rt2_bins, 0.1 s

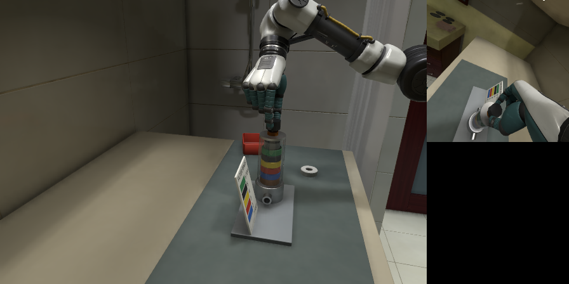R 578 -293 207, -10 7 -99, 52 86 1, 14, tips 15 26 124, 15 66 126, 7 45 62, -10 42 56, -22 42 51. Base. Camera 718 346 410, -2 -93 -37, -100 2 -1

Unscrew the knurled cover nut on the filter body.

0 128 128 127 129 128 129 255 128 128 128 128 128 128 128 128 128 128 128 128 128 128 128 128 128 128
